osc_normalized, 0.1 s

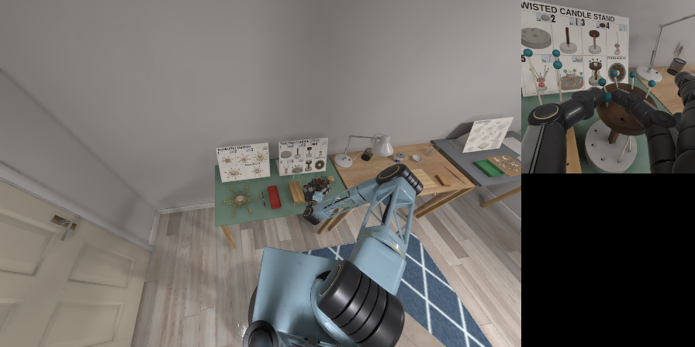R 752 -31 992, 97 -9 -21, -6 -99 13, 8, tips 0 -18 175, 30 96 176, 0 13 178, -30 108 170. Base. Camera 13 218 2011, 60 11 -79, 18 -98 0

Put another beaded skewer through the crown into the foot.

[0.002, -0.001, -0.008, 0.000, 0.000, 0.000, 1.00, 0.000, 0.000, 0.000, 0.000, 0.000, 0.000, 0.000, 0.000, 0.000, 0.000, 0.000, 0.000, 0.000, 0.000, 0.000]
